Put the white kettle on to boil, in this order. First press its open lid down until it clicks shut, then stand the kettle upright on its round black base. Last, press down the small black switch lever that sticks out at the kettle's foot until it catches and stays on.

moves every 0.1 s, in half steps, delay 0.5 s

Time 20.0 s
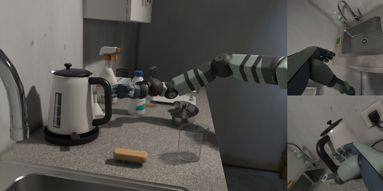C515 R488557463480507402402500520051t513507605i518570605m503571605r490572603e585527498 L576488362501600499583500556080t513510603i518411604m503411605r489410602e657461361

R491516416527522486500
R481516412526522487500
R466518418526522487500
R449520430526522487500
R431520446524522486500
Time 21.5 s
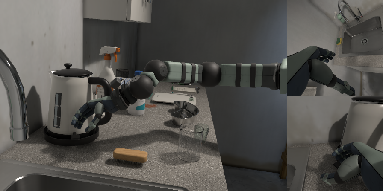C515 R460572424451570448428501569050t513508605i518570605m503571605r490571602e561538472 L576488362501600499583500556080t513510603i518411604m503411605r489410602e657461362

R501506498
R503514500
R503522500
R503528500
R503526500
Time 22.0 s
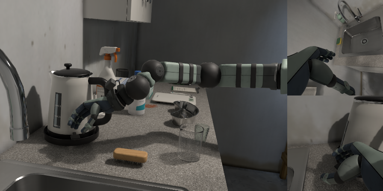C515 R459572424450571450429500571050t513508605i518570605m503571605r490571602e559538468 L576488362501600499583500556080t513510603i518411604m503411605r489410602e657461362

R504520501
R506520499
R503520500
Rr499500500
hold
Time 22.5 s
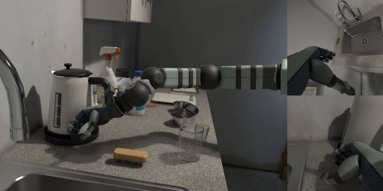C515 R459578424450571450429500571050t513508605i518570605m503571605r490571602e559539468 L576488362501600499583500556080t513510603i518411604m503411605r489410602e657461362

R503504500r498501500
hold
Rt500498500i500502500m500501500r497503501
R503508500t500494500i500506500m500505500r497508501
R503510500t500491500i500509500m500508500r497513500
R504512498t500490500i500510500m500510500r497517500
